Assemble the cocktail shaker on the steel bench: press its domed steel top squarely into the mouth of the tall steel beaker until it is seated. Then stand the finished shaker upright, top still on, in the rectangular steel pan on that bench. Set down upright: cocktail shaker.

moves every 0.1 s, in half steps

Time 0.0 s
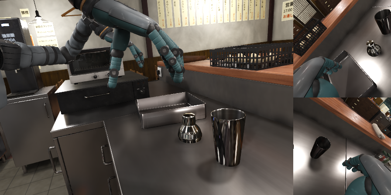C515 R496513333500600500600500499096t515488623i521606624m504606625r487607622l472604602e438481275 L477515429500600500400500501096t515512623i521394624m504394625r487393622l472396602e405498466

R498500499 L498498499
hold
Li501500500r500511501l500502501
Li502500500m501500500r500542494l502524507
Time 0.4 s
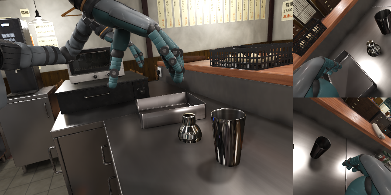C515 R496514333500600500600500499096t515488623i521606624m504606625r487607622l472604602e438481276 L477515429500600500400500501096t515512623i521394624m504394625r487396622l472396603e405498466

R497498497 Li502500500m502500500r502563467l506554496
Lr503551448l507561468
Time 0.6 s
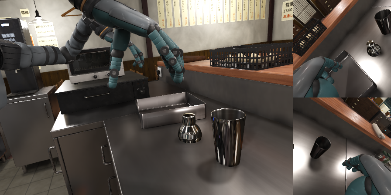C515 R496513333500600500600500500096t515488623i521606624m504606625r487607622l472604602e438481276 L477515429500600500400500501096t515512623i523395624m505394625r488437613l474423609e405498466

Ll505539455
Ll501512464
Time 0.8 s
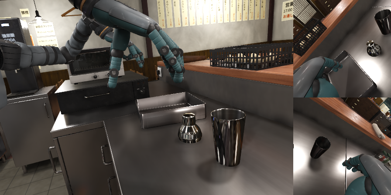C515 R496513333500600500600500500096t515488623i521606624m504606625r487607622l472604602e438481275 L477515429500600500400500500096t515512623i523394624m506394625r490460575l479462577e405498466

Ll500500486
L497500497i501502501r500499495l500499494
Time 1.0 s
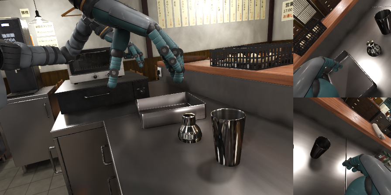C515 R496513333500600500600500500096t515488623i521606624m504606625r487607622l472604602e438481275 L477515429500600500400500501096t515512623i523394624m506394625r490461571l478462563e405498466

L508504492496498499500t500494501i500509501m500506500
L525512484490496500500t500489501i500514501m500512500
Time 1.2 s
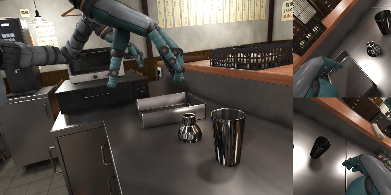C515 R496513333500600500600500500096t515488623i521606624m504606625r487607622l472604602e438481275 L478516428500600498400500500096t515511623i524398625m506395625r490460567l478462561e406498465

R498500499 L544522477484494500500t500489501i500512500m500512500
L558530469479492499500t500488500i500504500m500512500
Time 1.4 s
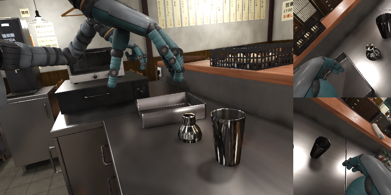C515 R496513333500600500600500500096t515488623i521606624m504606625r487607622l472604602e438481275 L483518426500600492400500498081t515502624i523408626m506404625r490460566l478461560e409500464

L567536463475490498500t500494500i500504500m500505500
L573542460470488497500t500495500m500505500
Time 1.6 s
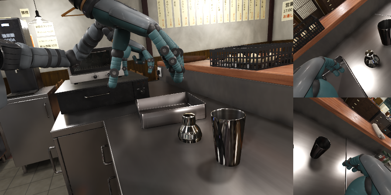C515 R496513333500600500600500499096t515488623i521606624m504606625r487607622l472604602e438481276 L491522421501599483400500494072t515497624i523409626m506410625r490460566l478461560e414503461

L573546460468488495500t500495500r500500499l501499499
L573552460468488495500t500487500i500506500m500506499r500500497l501499498
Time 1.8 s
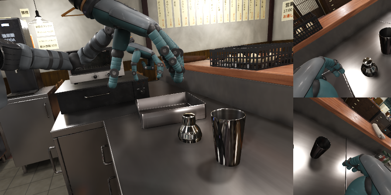C515 R496513333500600500600500500096t515488623i521606624m504606625r487607622l472604602e438481276 L499527417502596471401499490068t515495624i523412626m506412625r490460566l479461560e418507457

L571556460468486493500t500497500i500501500m500501500r500500499l500500499
L567558461468486493500t500503500r500500501l500500501
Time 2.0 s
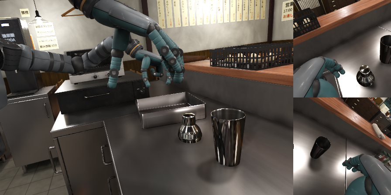C515 R496513333500600500600500500096t515488623i521606624m504606625r487607622l472604602e438481275 L507533412506591460401499485058t515488624i523415626m506414625r490460565l479461559e421512453

L561558464469488493500
L554556468471488493500
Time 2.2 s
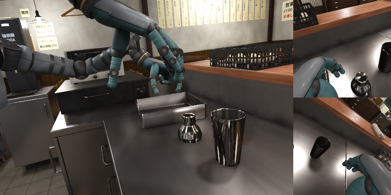C515 R496513333500600500600500500096t515488623i521606624m504606625r487607622l472604602e438481275 L515540408509586450402499481065t515493624i523413626m506413625r490460566l479461560e424516449

L543548475478490493500
L532538480482492494500
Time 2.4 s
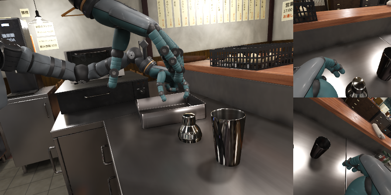C515 R496513333500600500600500500096t515488623i521606624m504606625r487607622l472604602e438481275 L520545405513581442403499477066t515494624i523413626m506413625r490460566l479461560e426520445

L518522487488494495500
L505508495
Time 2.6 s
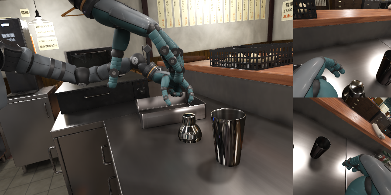C515 R496513333500600500600500500096t515488623i521606624m504606625r487607622l472604602e438481275 L523548403515577439403500475066t515494624i523413626m506413625r490460566l479461560e426522443

hold
hold
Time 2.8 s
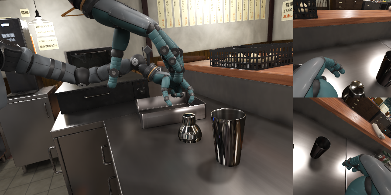C515 R496513333500600500600500500096t515488623i521606624m504606625r487607622l472604602e438481275 L523548403516577439403500475066t515494624i523413626m506413625r490460566l479461560e426522443

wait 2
L495496497
hold
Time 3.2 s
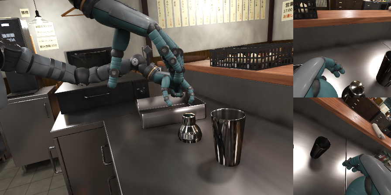C515 R496513333500600500600500500096t515488623i521606624m504606625r487607622l472604602e438481275 L523548403516577439403500475066t515494624i523413626m506413625r490460566l479461560e426522443

hold
L497500497t500499500m500501500
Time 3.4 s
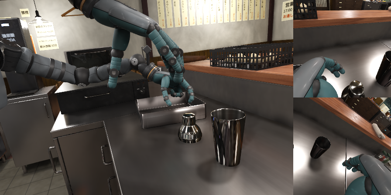C515 R496513333500600500600500500096t515488623i521606624m504606625r487607622l472604602e438481275 L523548403516577439403500475066t515494624i523413626m506413625r490460566l479461560e426522443

L503512485t500495500i500504500m500505500
L509528471
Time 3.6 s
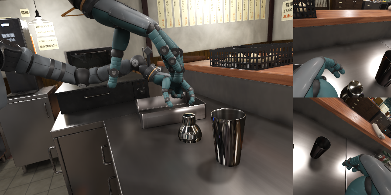C515 R496513333500600500600500500096t515488623i521606624m504606625r487607622l472604602e438481275 L523550401516577439403500475061t515491624i523415626m506416625r490460566l479461560e427523443

L513542462t500495500i500504500m501505500
L511544462t500494500i500506500m501506500
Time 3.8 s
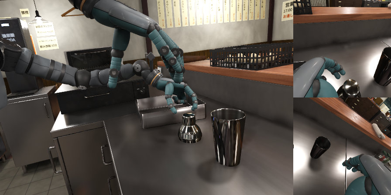C515 R496513333500600500600500500096t515488623i521606624m504606625r487607622l472604602e438481275 L525555397516577439403500475056t515489624i523417626m506418625r490460566l479461560e428524439

L507540468t500489500i500511500m500511500
L503530477t500489500i500512500m500512500
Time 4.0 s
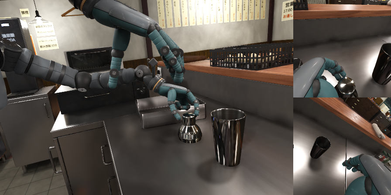C515 R496513333500600500600500500096t515488623i521606624m504606625r487607622l472604602e438481275 L526559394516577439403500475043t515482624i523424626m506425625r490460566l479461560e429526436

L499516488t500490500i500512500m500512500
L497506495t500501500i500501500m500501500
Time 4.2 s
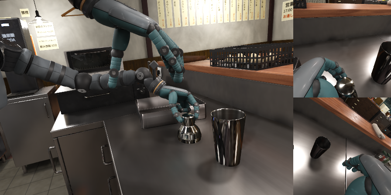C515 R496513333500600500600500500096t515488623i521606624m504606625r487607622l472604602e438481275 L527560393516577439403500475038t515482625i524428626m507429626r490460566l479461560e430527435

Lt500492498i500502499m500502498r500500499l500500499
Lt501483496i499504498m499505497r500500497l500500497
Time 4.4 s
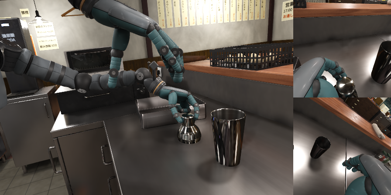C515 R496513333500600500600500500096t515488623i521606624m504606625r487607622l472604602e438481275 L526561393516577439403500475038t516481624i524428626m507428625r490459566l479461559e430527435

Lt501479495i499508498m499509497l501500497
L498498500t501482496r500500497
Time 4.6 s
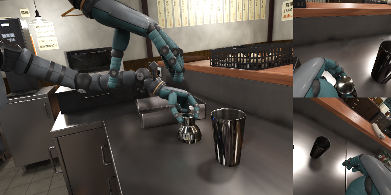C515 R496513333500600500600500500096t515488623i521606624m504606625r487607622l472604602e438481275 L526561393516577439403500475037t516479624i524428625m506427625r490460564l479461557e430527435

L498494500t501481496i499510498m500511497r500500497l501499498
L498482500l500500498
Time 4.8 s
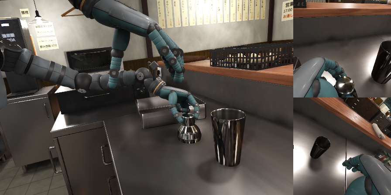C515 R496513333500600500600500500096t515488623i521606624m504606625r487607622l472604602e438481275 L526560393516578439403500475036t515480624i524428625m506428625r490460562l479460556e430527435

L498464499r500500497l500500498e508482506
L498440499r500500497l500500498
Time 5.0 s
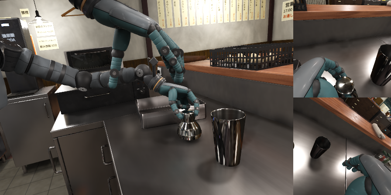C515 R496514333500600500600500500096t515488623i521606624m504606625r487607622l472604602e438481275 L527556393516577439403500475036t515480624i524428625m506428625r490460560l479460555e430526436

L498424499500498500500
L497410495500494500500r500499497l500499498
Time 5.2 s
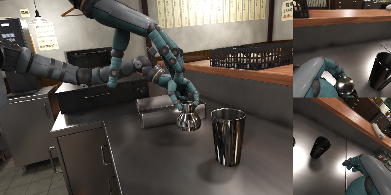C515 R496513333500600500600500500096t515488623i521606624m504606625r487607622l472604602e438481275 L527547393517577439404500473036t515480624i524428625m506428625r490460559l479460554e431523437

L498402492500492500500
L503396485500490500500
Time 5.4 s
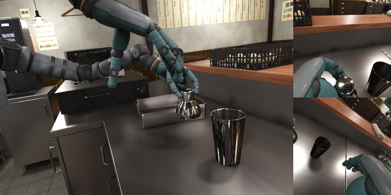C515 R496513333500600500600500500096t515488623i521606624m504606625r487607622l472604602e438481275 L527536392519578440405500470036t515480624i524428625m506428625r490459557l479459553e433519438

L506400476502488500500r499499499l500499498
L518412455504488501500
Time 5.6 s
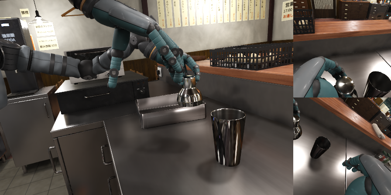C515 R496513333500600500600500500096t515488623i521606624m504606625r487607622l472604602e438481275 L529526389522578442406500465036t515480624i524428625m506428625r490458557l478459552e436515436

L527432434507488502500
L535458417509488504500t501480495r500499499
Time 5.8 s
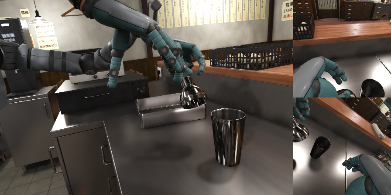C515 R496513333500600500600500500096t515488623i521606624m504606625r487607622l472604602e438481275 L533519381523580445408500461014t516465621i523436623m506436623r490458557l478458551e441509429

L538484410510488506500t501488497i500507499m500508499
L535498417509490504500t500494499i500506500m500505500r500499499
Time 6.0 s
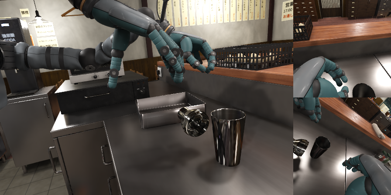C515 R496513332500600500600500499096t515488623i521606624m504606625r487607622l472604602e438481275 L537518371523582448409499458005t517459620i523439623m506440622r490457556l478458551e446504418

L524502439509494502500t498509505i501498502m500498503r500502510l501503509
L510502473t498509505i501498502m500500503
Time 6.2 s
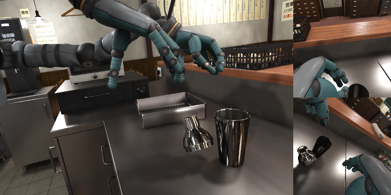C515 R496514332500600500600500500096t515488623i521606624m504606625r487607622l472604602e438481275 L540519365523584451410500456009t516463623i523439624m506439624r490459561l479461555e448500410

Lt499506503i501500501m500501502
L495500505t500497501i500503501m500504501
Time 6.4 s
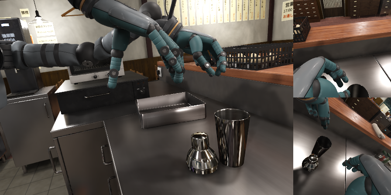C515 R496513332500600500600500500096t515488623i521606624m504606625r487607622l472604602e438481275 L540519365524584452410500456013t515467624i524439625m506440625r490460565l479462559e448500408

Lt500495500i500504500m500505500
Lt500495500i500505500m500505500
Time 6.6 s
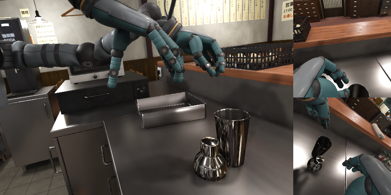C515 R496513333500600500600500500096t515488623i521606624m504606625r487607622l472604602e438481275 L540519366524584451410500456005t515463624i524442625m506444626r490460566l479461560e448500408

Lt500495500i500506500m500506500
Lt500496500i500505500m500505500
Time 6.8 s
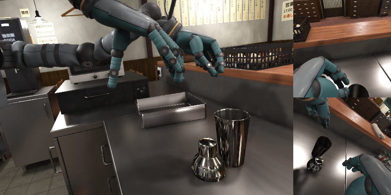C515 R496513332500600500600500500096t515488623i521606624m504606625r487607622l472604602e438481275 L540519366524584451410500456000t515460624i524445626m506447626r490460566l479461560e448500408

Lt500496500i500505500
Lt500497499i499502499m500502499
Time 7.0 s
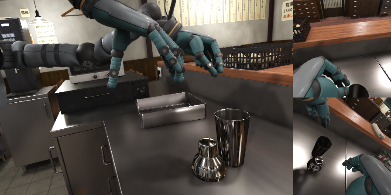C515 R496513332500600500600500500096t515488623i521606624m504606625r487607622l472604602e438481275 L540519366524584451410500456000t515459625i524448626m506449626r490460566l479461560e448500409

Lt500502500i500494501m500499499
Lt499518503i503480504m500492502r500504509l500500502
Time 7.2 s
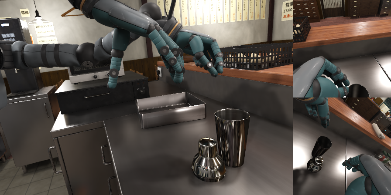C515 R496513332500600500600500500096t515488623i521606624m504606625r487607622l472604602e438481275 L540519366524584451410500456000t515459624i523447625m506449625r490460566l479461560e448500409

Lt499530503i501464503m501471504r498491538l501500523
Lt500544499i500458498m498452501r495457554l497479545
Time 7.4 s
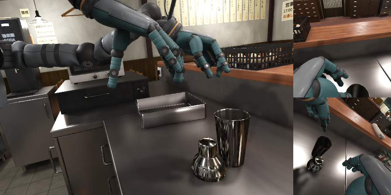C515 R496513332500600500600500500096t515488623i521606624m504606625r487607622l472604602e438481275 L540519366524584451410500456040t514480628i526420630m507430629r490460592l480464574e448500409

Lt501532498i498470496m498461499r497439544l491446542
Lt501524496i496482496r498448518l492436518
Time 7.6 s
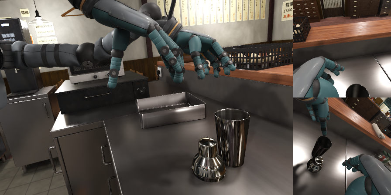C515 R496513332500600500600500500096t515488623i521606624m504606625r487607622l472604602e438481275 L540519366524584451410500456087t515503625i524400626m505402627r486414624l473427609e448500409

Lt500512497i497491497m499488497r502470500l497458499
Lr501486497l500482493
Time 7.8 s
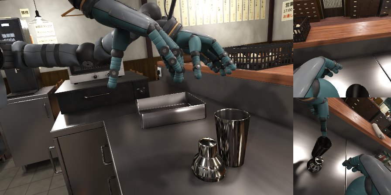C515 R496513332500600500600500500096t515488623i521606624m504606625r487607622l472604602e438481275 L540519366524584451410500456096t515510624i522397625m504396626r487398623l472400605e448500409

Ll500494497
Rr500499500
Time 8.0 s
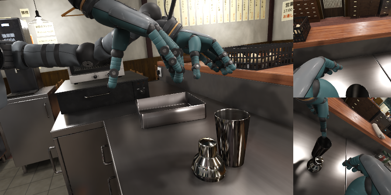C515 R496513332500600500600500500096t515488623i521606624m504606625r487607622l472604602e438481275 L540519366524584451410500456096t515512623i521398625m504394625r487393621l472398603e448500409

Ri501500500m501500500r500482501l500495503
Ri502500500r501452490l503467506
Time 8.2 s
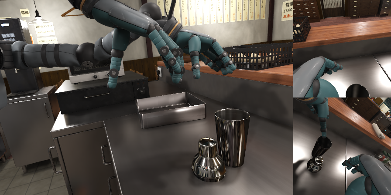C515 R496513332500600500600500500096t515488623i522605624m504606625r487595623l472601604e438481275 L540519366524584451410500456096t515512623i521398625m504393625r487393621l471396602e448500409

Ri502500500m502500500r502438461l507440489
Rr502456449l507443460
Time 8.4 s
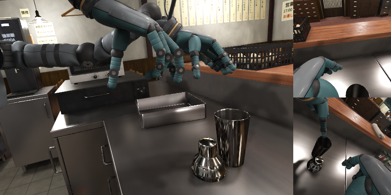C515 R496513332500600500600500500096t515488623i523605624m505606625r488557610l476569608e438481275 L540519366524584451410500456096t515512623i521398625m504393625r487393621l471396602e448500409

Rl502471455
Rr501498481
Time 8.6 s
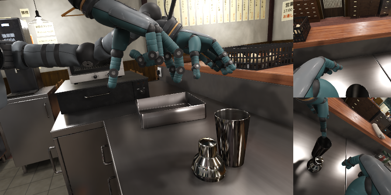C515 R496513332500600500600500500096t515488623i523606624m506606625r490540572l478538567e438481275 L540519366524584451410500456096t515512623i521398625m504393625r487393621l471396602e448500409

Rl500501489
Rt500502501i500495501m500498500r500500495l501500495 L494500501
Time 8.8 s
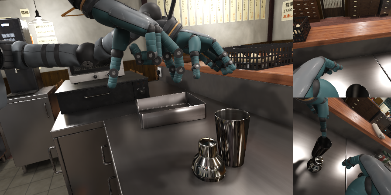C515 R496513332500600500600500500096t515488623i523605624m506606625r490540568l478539562e438481275 L540519366524584451410500456096t515512623i521398625m504393625r487393621l471396602e448500409

R504506501506504499500t500507501i500489501m500492500 L491508506495498497500
R510514500510510500500t500511501i501486501m500488500 L489520513488496495500
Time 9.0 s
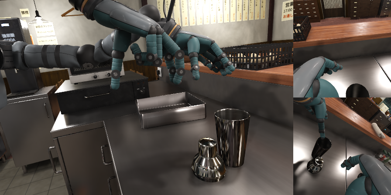C515 R497514333500600503600500497092t515493624i523597626m506601625r490540566l479539560e438481275 L539520366526582450411500455096t515512623i521398625m504393625r487393621l471396602e448502410

R518524500516516498500t500513501i501488500m500488500 L486534518481496490500
R523530503520520497500t500511500i500496500m500489500 L485542522476496487500
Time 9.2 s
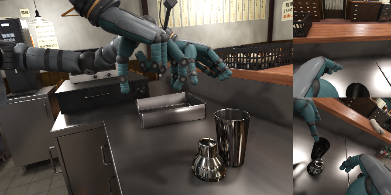C515 R500517333501600509600500491076t515501625i524589626m506593625r490540566l479539559e438483275 L538524368530577444411501454096t515512623i521398625m504393625r487393621l471396602e446507414

R527536502524522496500t500505500i500497500m500495500 L485552522474494486500
R530540503526524496500t500501500i500499500m501500500 L486556518471494484500
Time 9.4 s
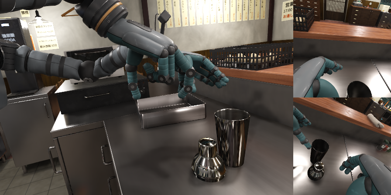C515 R502520333503599516599500484070t515504624i524589626m506589625r490540566l479539559e438487274 L538528370534572439412501452096t515512623i521398625m504393625r487393621l471396602e443515420

R530542503527526493500t500506500i500495500m500498500r500500499 L485562514470494485500
R530544505527526491500t500502500i500499500m500498500r500500501 L489564513470494485500
